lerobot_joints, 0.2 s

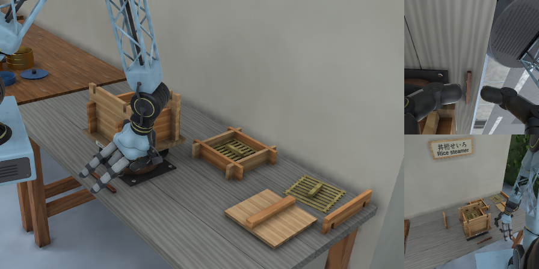R joints 18 28 4 138 30 29 121, 431 -17 113, -14 32 -94, -96 -29 4, 24, tips 0 -25 158, 30 124 157, 0 22 160, -30 124 157. Torso joints 473. Base. Camera 79 -1117 847, 42 78 -46, 89 -44 6
{"j1.pos": 17.9, "j2.pos": 28.4, "j3.pos": 3.9, "j4.pos": 138.5, "j5.pos": 29.7, "j6.pos": 29.3, "j7.pos": 121.3, "grip.pos": 16, "thumb_x.pos": 0.0, "thumb_y.pos": -25.1, "thumb_z.pos": 157.8, "index_x.pos": 30.3, "index_y.pos": 124.2, "index_z.pos": 156.9, "middle_x.pos": 0.0, "middle_y.pos": 22.5, "middle_z.pos": 160.3, "ring_x.pos": -30.3, "ring_y.pos": 124.5, "ring_z.pos": 157.1, "t1.pos": 472.9, "forward.pos": 0.0, "left.pos": 0.0, "turn_left.pos": 0.0}

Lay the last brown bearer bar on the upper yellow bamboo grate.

{"j1.pos": 18.9, "j2.pos": 32.0, "j3.pos": 5.2, "j4.pos": 138.5, "j5.pos": 31.7, "j6.pos": 25.2, "j7.pos": 118.7, "grip.pos": 16, "thumb_x.pos": 0.0, "thumb_y.pos": -25.0, "thumb_z.pos": 157.8, "index_x.pos": 30.3, "index_y.pos": 124.2, "index_z.pos": 156.9, "middle_x.pos": 0.0, "middle_y.pos": 22.5, "middle_z.pos": 160.2, "ring_x.pos": -30.3, "ring_y.pos": 124.3, "ring_z.pos": 157.9, "t1.pos": 473.0, "forward.pos": 0.1, "left.pos": 0.0, "turn_left.pos": 0.0}
